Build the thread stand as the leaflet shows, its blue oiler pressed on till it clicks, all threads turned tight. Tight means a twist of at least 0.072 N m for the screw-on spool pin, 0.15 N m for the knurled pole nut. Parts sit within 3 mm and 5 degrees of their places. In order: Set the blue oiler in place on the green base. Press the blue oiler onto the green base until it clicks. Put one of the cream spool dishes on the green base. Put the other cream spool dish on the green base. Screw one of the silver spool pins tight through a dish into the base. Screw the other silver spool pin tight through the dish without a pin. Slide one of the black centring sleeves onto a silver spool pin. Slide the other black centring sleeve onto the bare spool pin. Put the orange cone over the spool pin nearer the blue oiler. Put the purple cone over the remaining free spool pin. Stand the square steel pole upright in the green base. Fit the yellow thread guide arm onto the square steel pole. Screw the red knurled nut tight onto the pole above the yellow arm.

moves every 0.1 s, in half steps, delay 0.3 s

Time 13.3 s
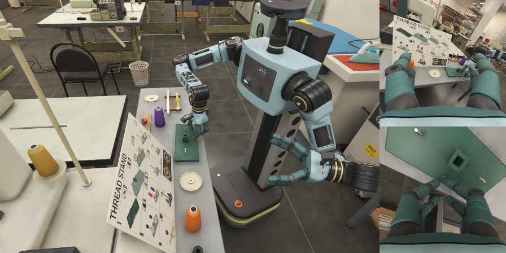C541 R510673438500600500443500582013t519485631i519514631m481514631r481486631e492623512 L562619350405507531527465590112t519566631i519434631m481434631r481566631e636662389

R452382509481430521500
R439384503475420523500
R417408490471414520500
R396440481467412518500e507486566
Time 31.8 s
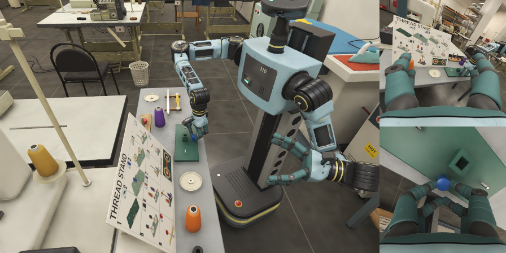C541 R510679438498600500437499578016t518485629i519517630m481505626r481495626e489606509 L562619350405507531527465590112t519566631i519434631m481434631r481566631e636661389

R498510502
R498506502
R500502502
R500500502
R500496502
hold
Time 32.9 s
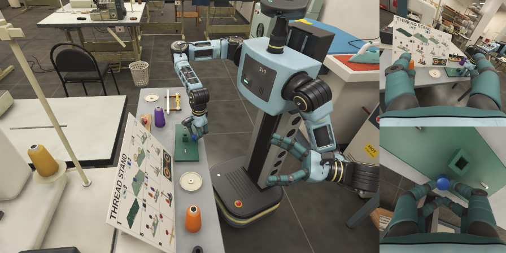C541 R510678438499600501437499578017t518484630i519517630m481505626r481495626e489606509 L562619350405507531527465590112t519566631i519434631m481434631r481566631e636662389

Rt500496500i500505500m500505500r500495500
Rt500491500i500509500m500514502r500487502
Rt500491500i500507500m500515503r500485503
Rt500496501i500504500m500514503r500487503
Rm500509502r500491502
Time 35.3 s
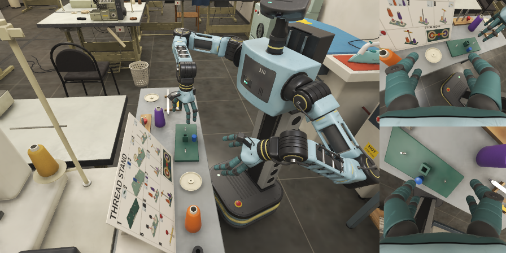C541 R491655453490599492441501581099t518442631i519558631m481558631r481443631e492596534 L527636368440570540532475591090t519554632i519448633m481448633r481552633e629626346

R433486543485512522500 L431560532469518461500
R416490551482514526500 L413580542458524452500
R412504552484514528500 L409598545451526448500
R425518546486512524500 L422608539451524450500
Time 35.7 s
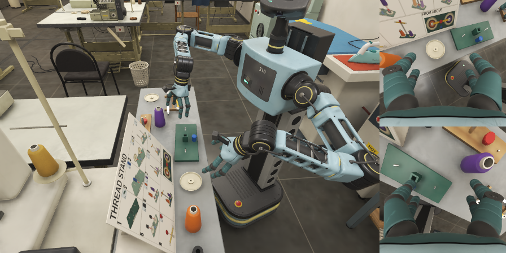C541 R483652458480597487445500584100t518442631i519558631m481558631r481443631e495596544 L520644371457584534534480592099t519558631i519443631m481443631r481557631e610626343

R449526529491510519500 L446610527453520459500
R474524512494506513500 L467602516464516471500
R492514503 L485580506478510483500
L496554501
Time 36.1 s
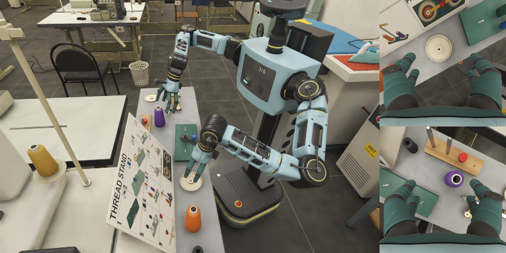C541 R468653466465592480452501588100t518442631i519558631m481558631r481443631e501599553 L505662377489599513543493590099t519558631i519442631m481442631r481558631e579631351

L502528500
hold
hold
hold
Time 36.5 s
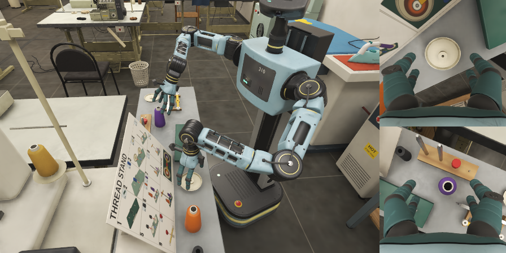C541 R466656467461590479454500589100t518442631i519558631m481558631r481443631e501600554 L502675378501600500548500588099t519558631i519442631m481442631r481558631e574633355

hold
hold
hold
L504498501
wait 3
L502518500
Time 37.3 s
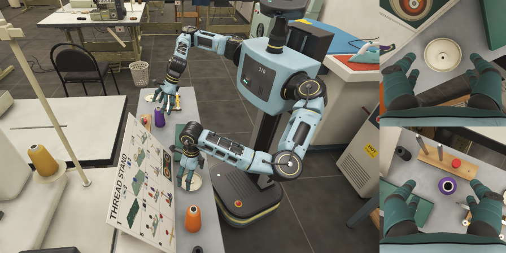C541 R466656467461590479454500589100t518442631i519558631m481558631r481443631e501600554 L502676378500600500548500588099t519558631i519442631m481442631r481558631e575634355

L502538500
L502550500
L502548500
L502532500
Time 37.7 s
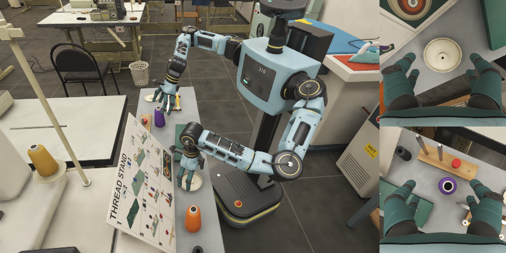C541 R466656467461590479454500589100t518442631i519558631m481558631r481443631e501600554 L502679378500600500548500588099t519558631i519442631m481442631r481558631e575635356

L502516500
hold
hold
Lt500494500i500506500m500506500r500494500
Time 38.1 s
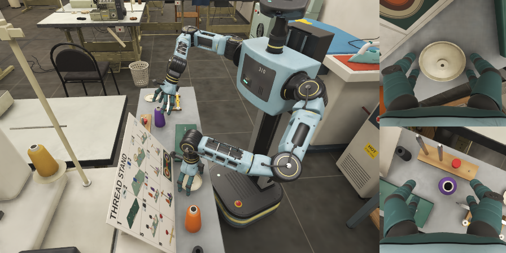C541 R466656467461590479454500589100t518442631i519558631m481558631r481443631e501600554 L502685378500600500548500588099t519558631i519442631m481442631r481558631e576637356

Lt500488500i500512500m500512500r500488500
Lt500488500i500512500m500512500r500488500
Lt500498500i500502500m500502500r500498500
Lt500495501i500509501m500509501r500492501
Lt500492501i500514501m500514501r500487501
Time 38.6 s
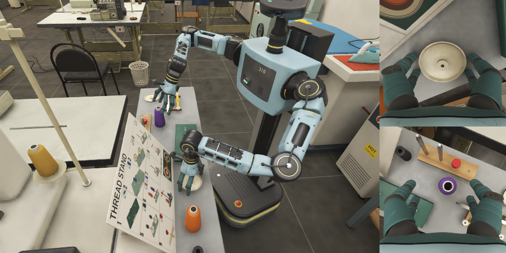C541 R466656467461590479454500589100t518442631i519558631m481558631r481443631e501600554 L502685378500600500548500588086t519551631i519448631m481448631r481551631e576637356

Lt500489500i500518500m500518500r500483500
Lm500516500
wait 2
L502504500
hold
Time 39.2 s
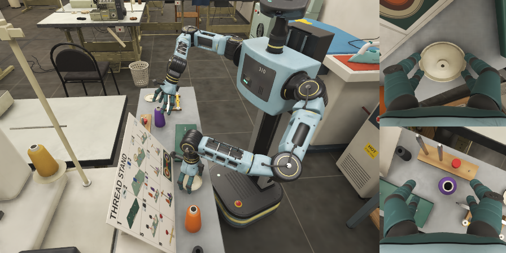C541 R466656467461590479454500589100t518442631i519558631m481558631r481443631e501600554 L502685378500600500548500588078t519547631i519453631m481453631r481547631e576637356

hold
L499484504500508500500
L497464510500520500500
L486444526500540502500
L478440543500556500500
L477444559500570500500e453470516
L482452568500574500500
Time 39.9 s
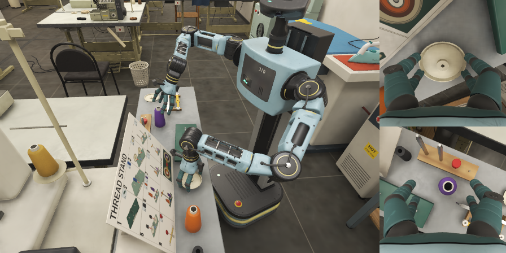C541 R466656467461590479454500589100t518442631i519558631m481558631r481443631e501600554 L501681380500600500557500582078t519547631i519453631m481453631r481547631e574635356

L494460572500576500500
L501468575500576500500
L509476576502576500500
L511482578502576500500
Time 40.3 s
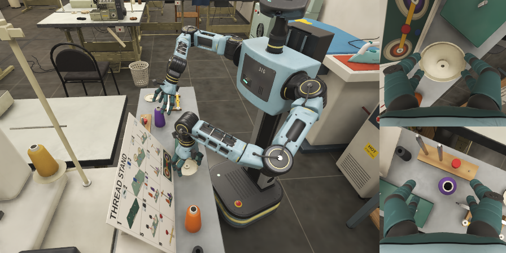C541 R466656467461590479454500589100t518442631i519558631m481558631r481443631e501600554 L498672391500600499587501550078t519547631i519453631m481453631r481547631e566631359

L506494582502576500500
L498502583500574500500
L489510575500564500500
L483516562500552500500
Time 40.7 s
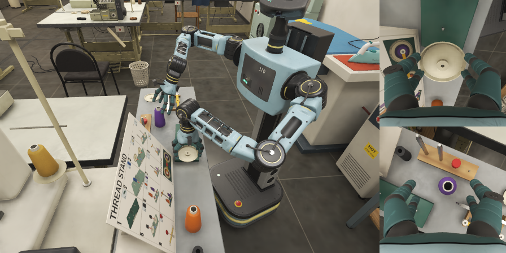C541 R466656467461590479454500589100t518442631i519558631m481558631r481443631e501600554 L499669405500600500600500505078t519547631i519453631m481453631r481547631e562629363

L486526538502534500500
L493530517
L499522504
hold
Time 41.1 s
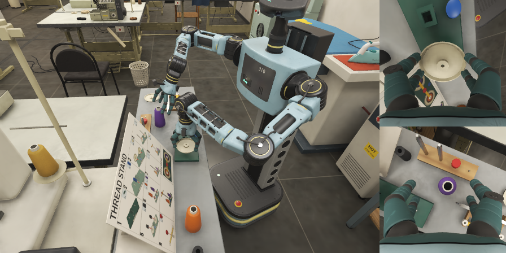C541 R465656467461590479454500589100t518442631i519558631m481558631r481443631e501600554 L496672417500600500595500470078t519547631i519453631m481453631r481547631e556629370

hold
hold
hold
L502502498
